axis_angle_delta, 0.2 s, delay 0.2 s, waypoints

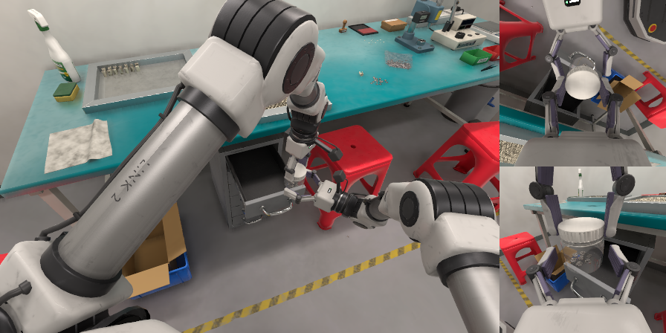R 619 122 731, 12 99 0, 99 -12 0, 86. L 619 119 780, 0 0 -100, -96 27 0, 56. Camera 128 35 1327, 60 29 -74, 43 -90 0

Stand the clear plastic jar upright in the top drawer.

right position: -0.8 -7.1 0.0; rotation: -0.98 0.06 -0.19 0.2
left position: 1.7 4.7 -0.7; rotation: 0.02 0.02 1.00 16.2; gripper: 4.6
